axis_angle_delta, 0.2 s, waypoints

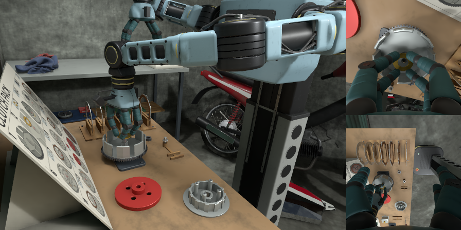R 349 -252 300, 0 0 -100, -100 0 0, 112, tips 19 -66 131, 19 66 131, -19 66 131, -19 -66 131. L 485 -51 79, -1 0 -100, 35 -94 -1, 10, tips 19 12 131, 19 -14 131, -19 -14 131, -19 12 131. Base. Camera 689 562 391, -47 -80 -37, -87 49 6

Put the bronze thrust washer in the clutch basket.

right position: 0.0 0.0 0.0; thumb: 0.0 0.0 0.0; index: 0.0 0.0 0.0; middle: 0.0 0.0 0.0; ring: 0.0 0.0 0.0
left position: 0.1 0.1 -0.3; rotation: -0.29 -0.95 0.07 0.5; gripper: 0.0; thumb: -0.1 -0.6 -0.2; index: 0.0 0.9 -0.3; middle: 0.0 0.9 -0.3; ring: 0.0 -0.8 -0.3
base: 0.0 0.0 0.0
